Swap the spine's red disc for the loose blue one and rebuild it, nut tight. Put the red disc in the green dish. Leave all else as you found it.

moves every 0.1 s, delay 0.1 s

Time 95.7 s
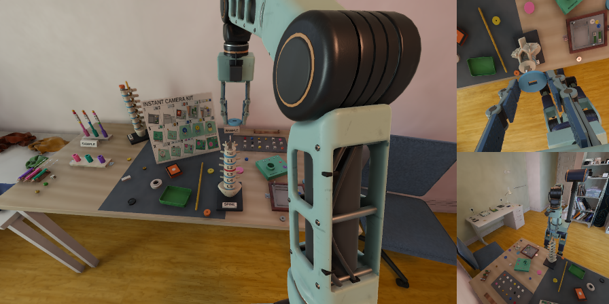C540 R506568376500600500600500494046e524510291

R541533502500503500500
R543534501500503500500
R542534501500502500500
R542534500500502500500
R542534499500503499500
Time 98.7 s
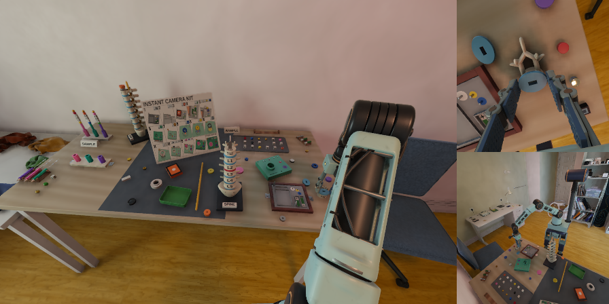C540 R611661377500600500597500474046e568542319

hold
R500501500
R500501500500500500514
hold
R500500500
hold
R500498500
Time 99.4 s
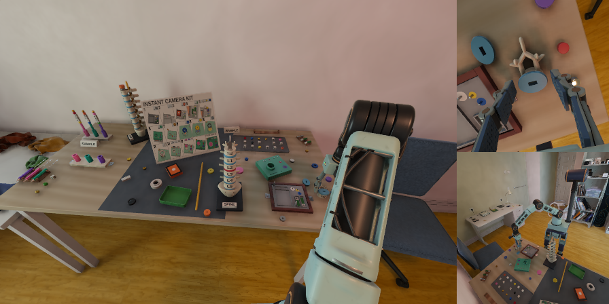C540 R611661377500600499597500474061e568542318

R500493500
R499486500
R493479500500499500500
R485474500500497500496
R475466501500497500500
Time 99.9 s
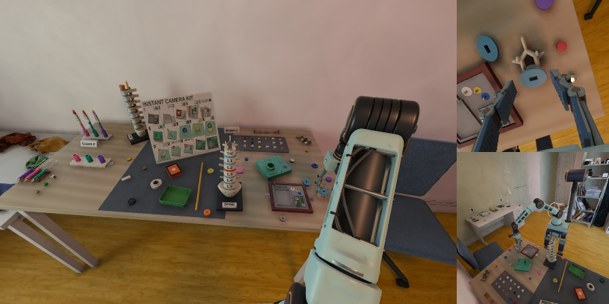C540 R610655377500600500597500475061e567539317

R468461501500497500500
R463459502500497500500
R463460502500497500500
R463460503499497501500
R462460503499497501500
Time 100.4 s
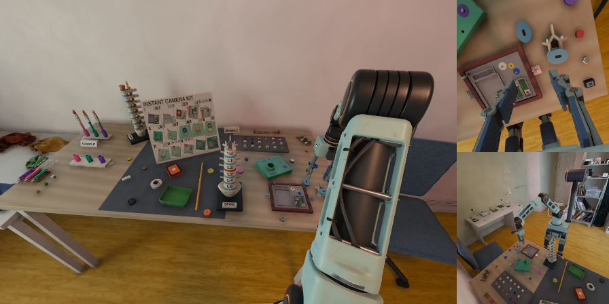C540 R593635378501600501598499481057e555525309

R462461504
R462461504500498500500
R462462504500497500500
R461463505499497500500
R460464505499498501500
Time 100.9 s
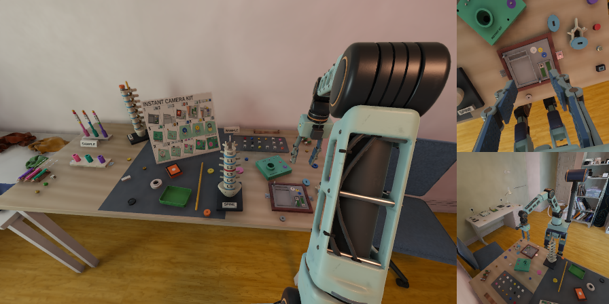C540 R574616380501600501599500485057e544516301

R459464505500498501500
R458464504500498500500
R458466503499498500500
R456467502499498501500
R456469501500498501500
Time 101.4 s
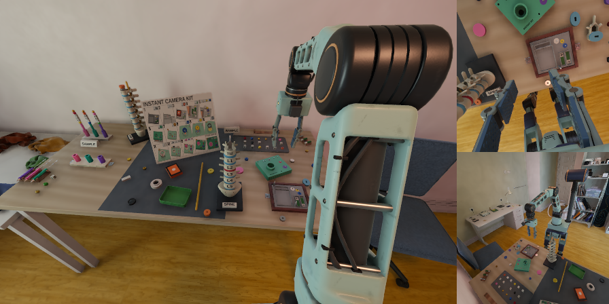C540 R550594382501600500599499489057e536512297

R454470499500498500500
R454472497500498500500
R453475495500498500500
R452478492
R451485490500498501500
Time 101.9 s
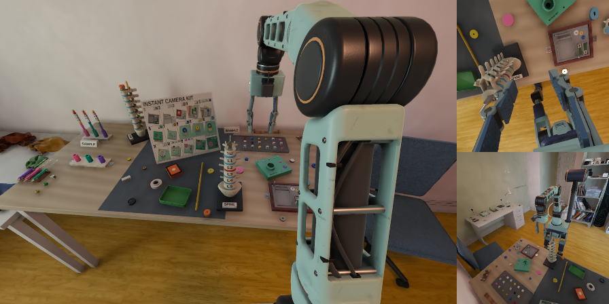C540 R525578381501600500600499493057e529511294

R453493489
R463506489
R472518491
R483527495500499500500
R491529497
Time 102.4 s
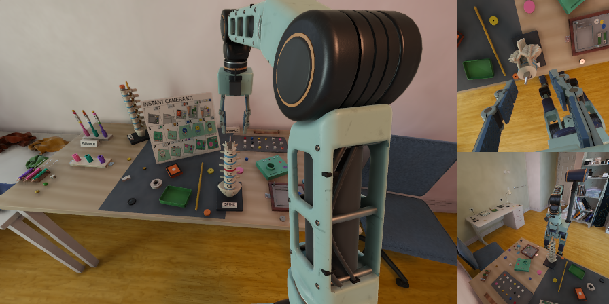C540 R503577376500600500600500495057e523510291

R497522499
R499514500
R500507500
hold
hold
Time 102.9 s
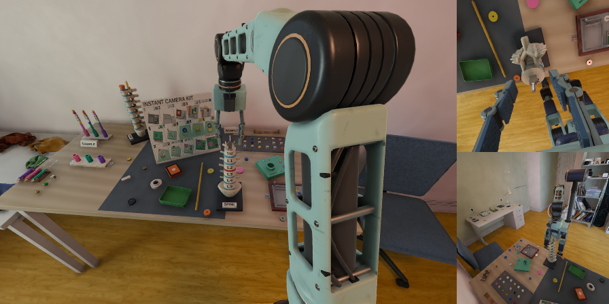C540 R500588376500600500600500496057e522510291

hold
R500507500
R500514500
R500520500
R501521500500499500500
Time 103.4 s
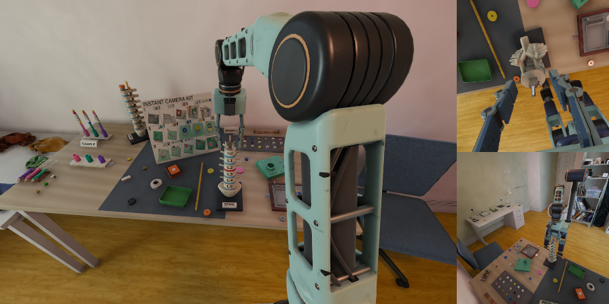C540 R500591376500600500600500496057e522510291

R501516500
R500509500
R499504499
hold
R500500500
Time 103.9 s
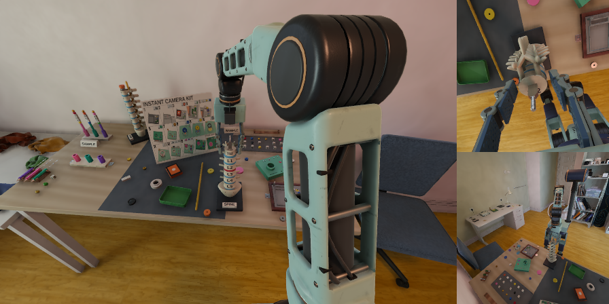C540 R500598376500600500600500496057e522511293

R500500500500500500480
hold
hold
hold
hold
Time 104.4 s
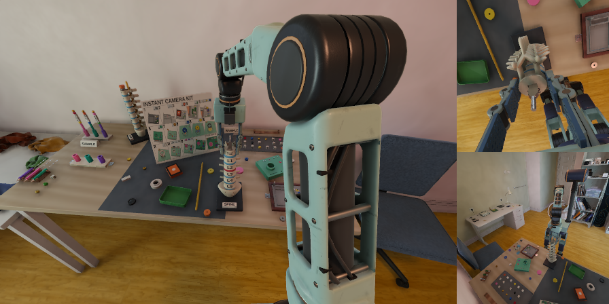C540 R500598375500600500600500496043e522510292

hold
R500499501500500500492
R501494501
R501487501
R500476501
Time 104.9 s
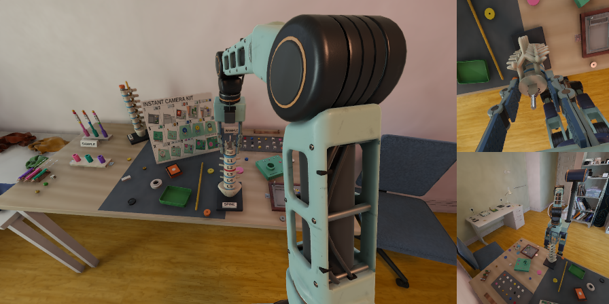C540 R501596376500600500600500497042e522511293

R500467501
R500462501
R500461501
R500461501
R500462501
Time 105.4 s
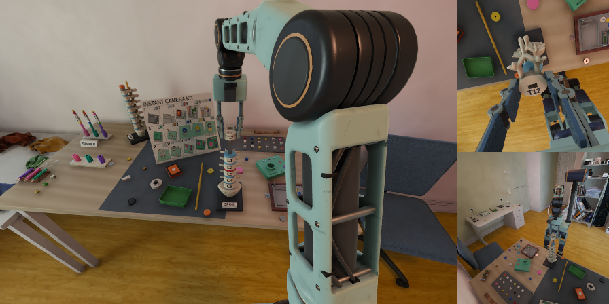C540 R501580376500600500600500497042e522510291

R500467500
R500473500
R500482500
R500490500
R500495500
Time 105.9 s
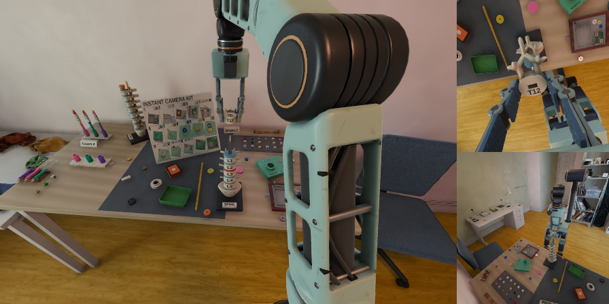C540 R501564376500600500600500497042e522510292

hold
hold
hold
R505505500
R511511500500501500500
R522520499
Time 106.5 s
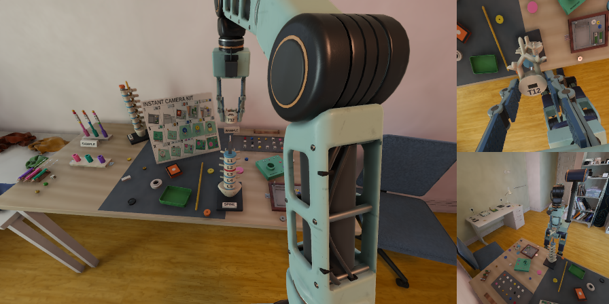C540 R502564376500600500600500497042e522510292

R531527498
R536533498
R538535497
R539536497
R539535496500501500500
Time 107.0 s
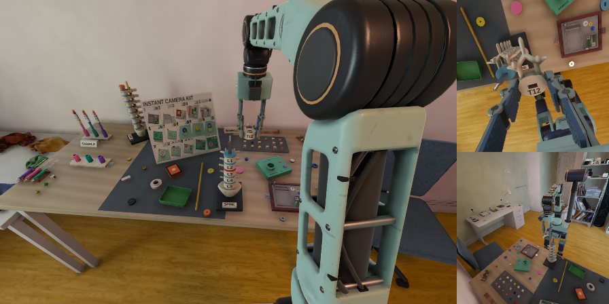C540 R519581374500600500600500496042e527508288

R539535495
R539535494
R539535493
R539535490
R540534488
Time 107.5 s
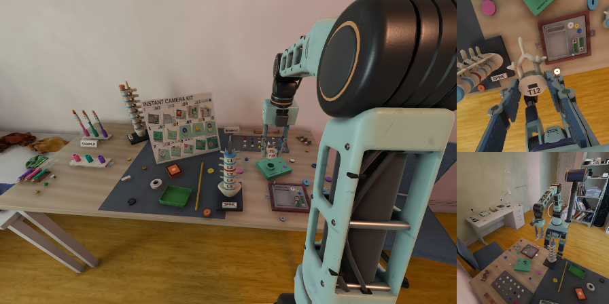C540 R541600371500600500600500495042e532507287

R539532487
R539532486500501500500
R540532485
R539531486
R539532485
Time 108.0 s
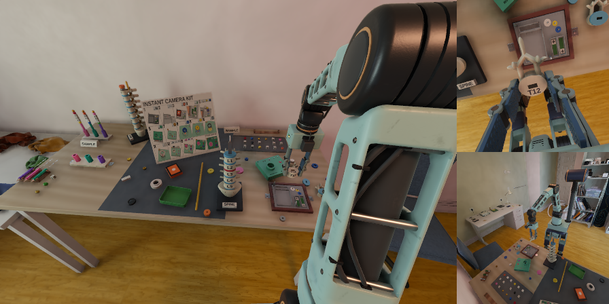C540 R562618363499600500600501494042e538509288

R539532486
R539533486
R539534487
R539534487
R538534488
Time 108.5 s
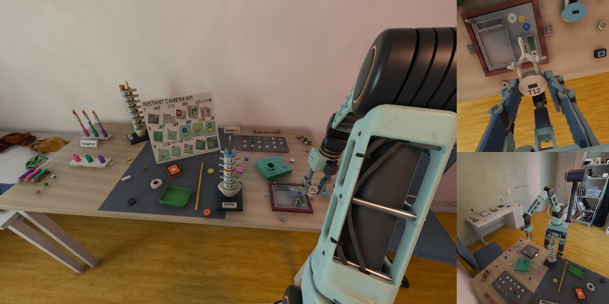C540 R583636356499600500600501494042e547513295

R537534488
R535534489
R531534491500501500500
R524532493
R517529495
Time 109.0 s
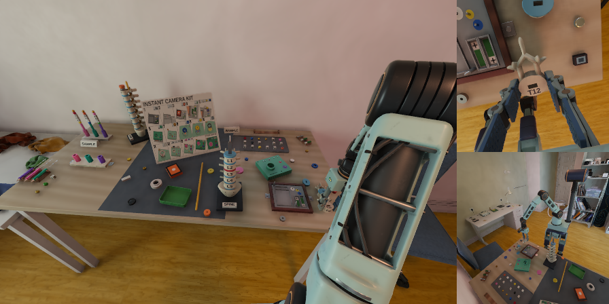C540 R601655350499600499600501493042e561522302

R508525498501500499500
R502521499
R499514500
R499508500
R500503500
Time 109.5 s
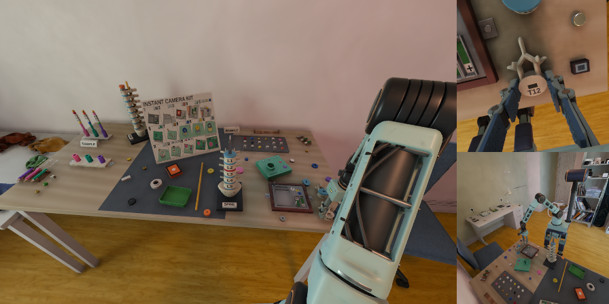C540 R605666349500600500600500493042e567529307

hold
hold
R500501500500500500514
hold
hold
hold
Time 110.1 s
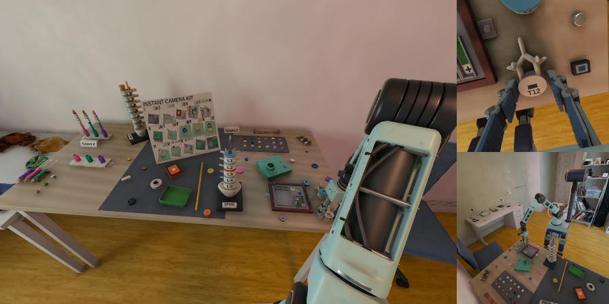C540 R605667349500600500600500493055e567529307

R500496500
R500489500
R498477501
R495464504
R490455508499500500504
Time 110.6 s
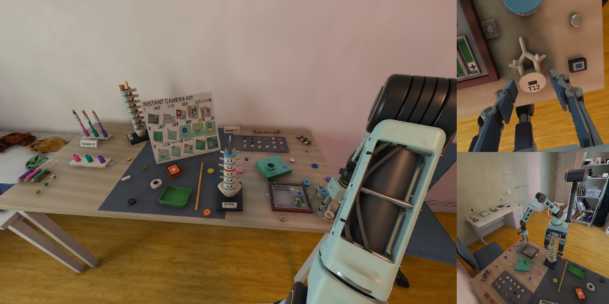C540 R604662349500600500600500493056e565526305

R485452511
R480452513
R476453514
R473456515
R470457515
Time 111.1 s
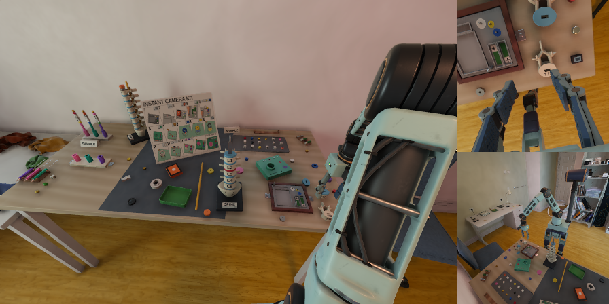C540 R597639354500600500600500493060e554516297

R467459514
R465460514
R464461514
R463463513
R461464512
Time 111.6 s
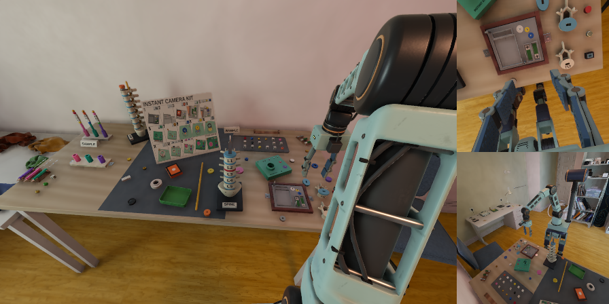C540 R578614363500600500600500493060e544510290

R460466512
R459467512
R458468511
R456469510500499500500
R456471509
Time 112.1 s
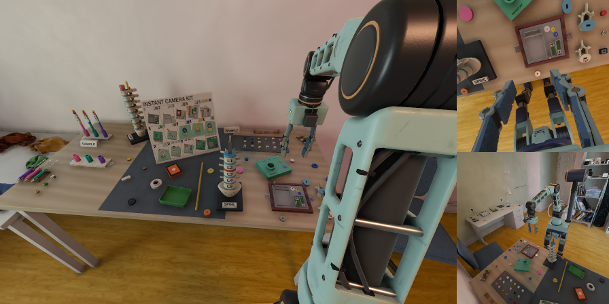C540 R556595369500600500600500493060e536507286

R454472509
R453474508
R452475507
R451476506500499501500
R451480505
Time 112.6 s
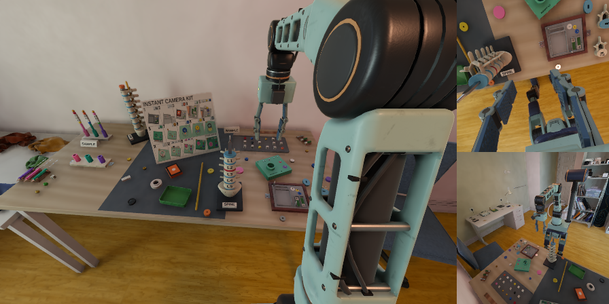C540 R533581373501600500600499494060e530507286

R449484504
R453492503500499500500
R460503501
R471519500
R483534499
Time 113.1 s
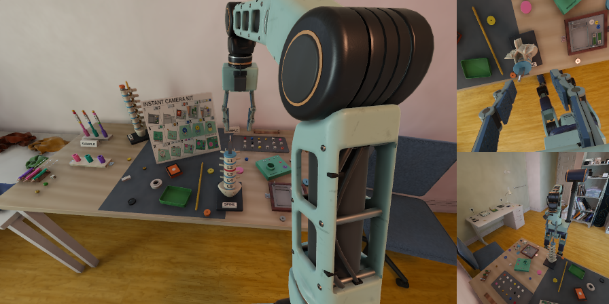C540 R506574376501600500600499495060e524509291

R492541499
R497538499500499501500
R500528500
R501518500
R500509500
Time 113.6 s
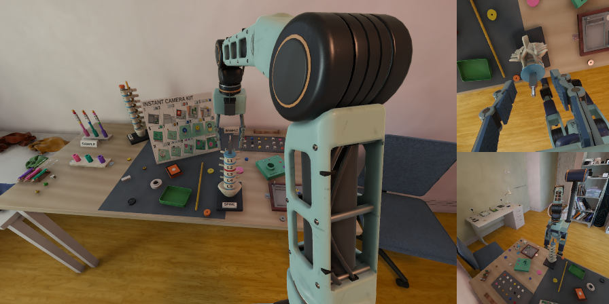C540 R501592376500600499600500496060e523510292

R500503500
hold
hold
R500504500
R500509500
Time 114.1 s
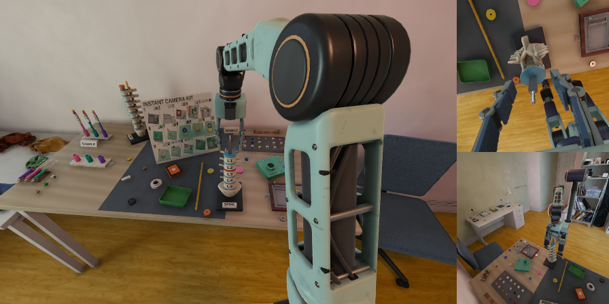C540 R501594376500600500600500496060e522510292

R500513500
R500514500
R500511499
R500506500
R500503500
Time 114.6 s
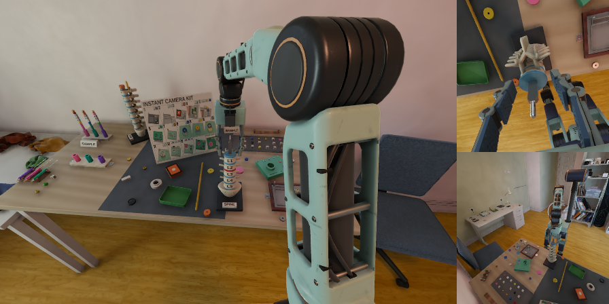C540 R501600376500600500600500496060e522511293

R500501500
hold
R500500500500500500480
R500500500
hold
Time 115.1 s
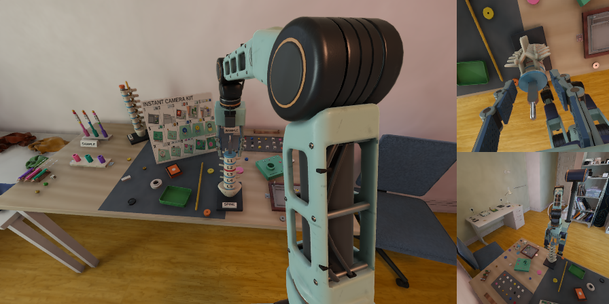C540 R501601376500600500600500496055e522511294

hold
hold
hold
R500499500500500500492
R500494500
R500486500
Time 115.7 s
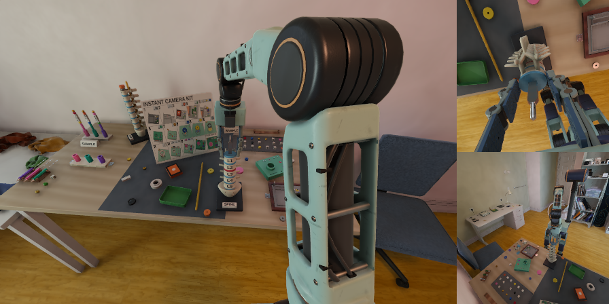C540 R501601376500600500600500496047e522511293

R500475500
R500466500
R500461500
R500459500
R500459500
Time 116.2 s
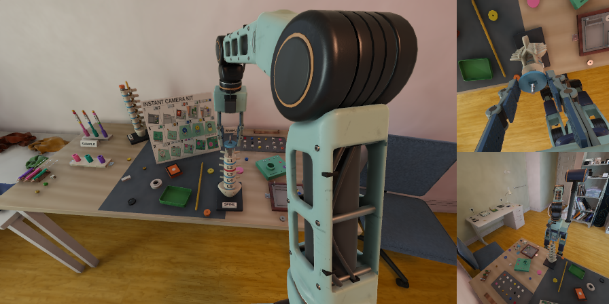C540 R501586376500600500600500496046e523510291

R500460501
R500465501
R500473500
R499481500
R499488500
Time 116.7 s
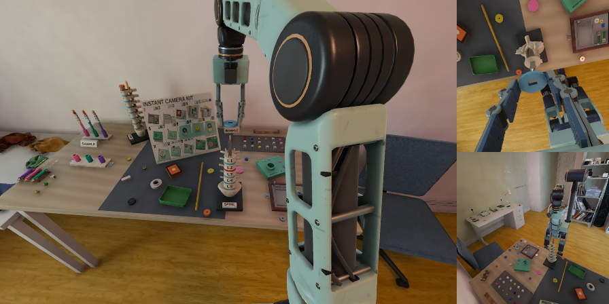C540 R501567376500600500600500496046e522510292

R500495500
hold
hold
hold
R506505500
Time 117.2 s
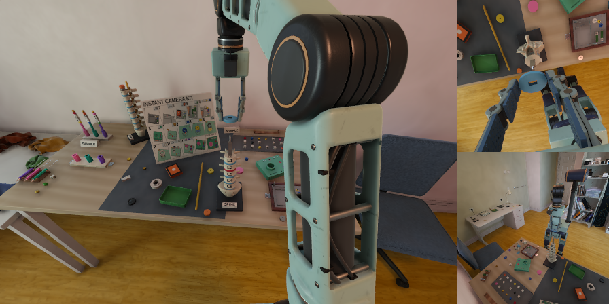C540 R501563375500600500600500496046e522510293

R513511499
R525520498500501500500
R535528497
R541533496
R543534494
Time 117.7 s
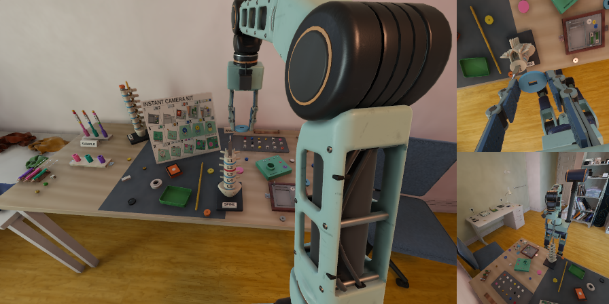C540 R513574374500600500600500495046e526509289

R542535492500501500500
R542536491
R541535490
R541535489500501499500
R541535487
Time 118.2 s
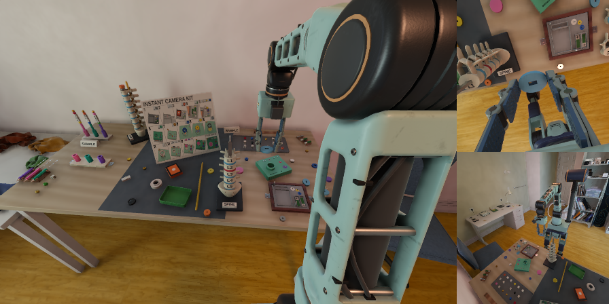C540 R535593370499600500600501494046e531506284

R541535486
R541534485
R541536485
R541536486501501500500
R542535486
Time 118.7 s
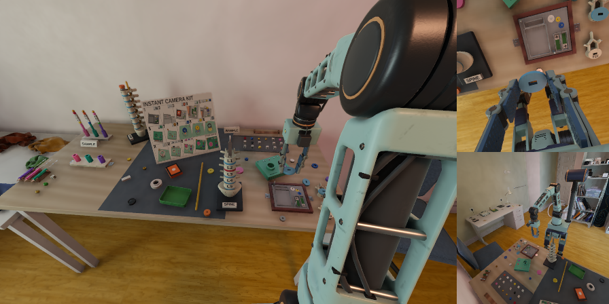C540 R557613362500600500600500493046e536507285

R541534487
R541535488
R541535489
R542535489500501499500
R542535490
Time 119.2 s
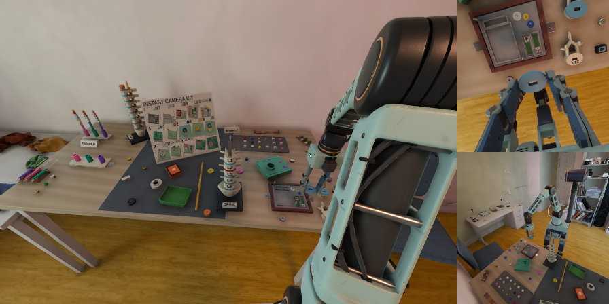C540 R580632355500600500600500493046e545511291

R540535491
R538534491500500500500
R535531493
R529527495
R521524496
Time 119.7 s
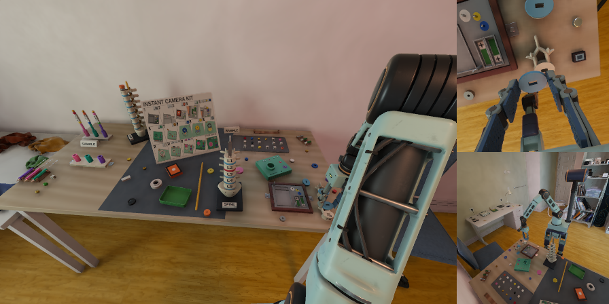C540 R600650350499600500600501492046e559520300

R511522498
R503521499
R500516500
R500509500
hold
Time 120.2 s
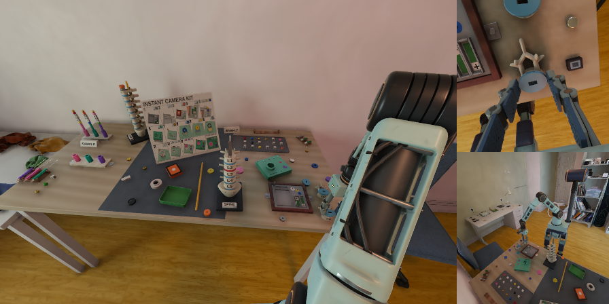C540 R605660349500600500600500492046e565526305

R499502499
hold
hold
R499501500
R499500500500500500514
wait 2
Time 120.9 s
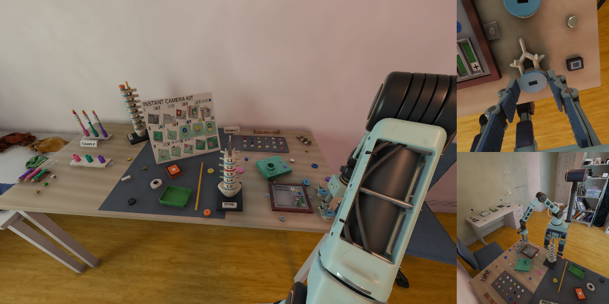C540 R605661349501600500600499492052e565526305

hold
R500499500
R500493500
R499486500
R493478503
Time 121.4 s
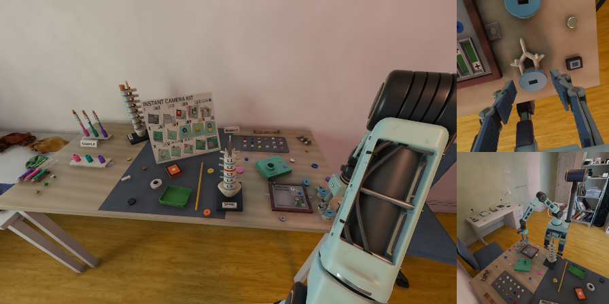C540 R605659349500600500600500492061e565526304

R486471508500500500497
R476468514500500500497
R469467519500500500497
R464467522
R463468523
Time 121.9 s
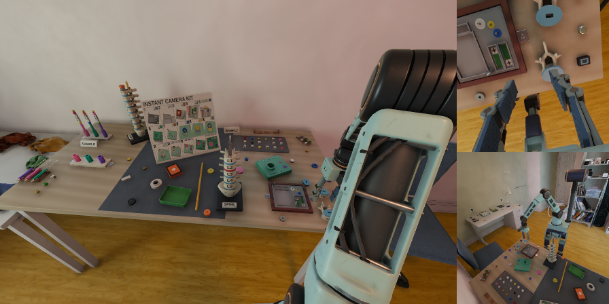C540 R593642356501600501600499492057e555518300

R463470523
R463471524
R462472524
R462472524
R461473524
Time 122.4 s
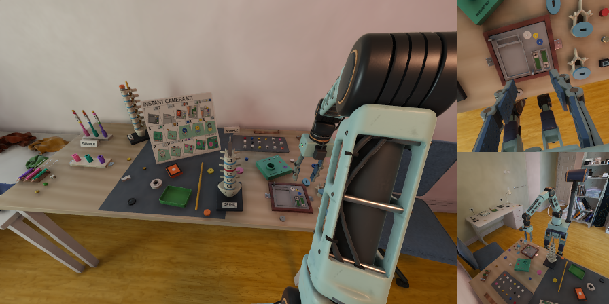C540 R573626369501600500600500492057e544514298

R460474523
R460474523
R460474523
R459475522
R458476521
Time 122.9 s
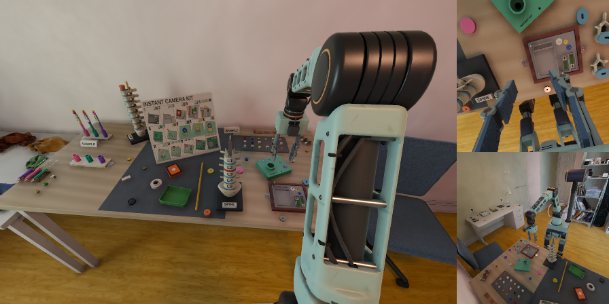C540 R553613380500600500600500492057e537514299

R457476520500499500500
R456476519
R455477517
R454478514500499501500
R453480508
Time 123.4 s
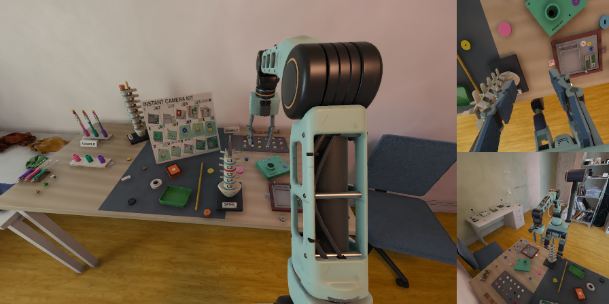C540 R528598392500600500600500493057e529517304

R453481501500499500500
R457486491
R463492482500499500500
R472498472
R480502466500499501500
